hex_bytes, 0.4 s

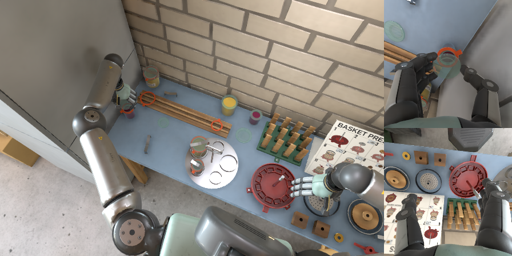R 421 1023 205, 0 100 -1, -97 0 24, 126, tips 0 -75 145, 23 74 147, 0 74 147, -23 74 147. L -325 1163 653, 0 100 0, -100 0 0, 52, tips 0 33 144, 23 -29 146, 0 -37 147, -23 -29 146. Base. Camera 1291, -1 91 41, 100 1 0

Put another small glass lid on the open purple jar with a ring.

800800800800800800000800800800800800800800800800800800800808814932800800800B45800800800800800800800800800800800800800800800
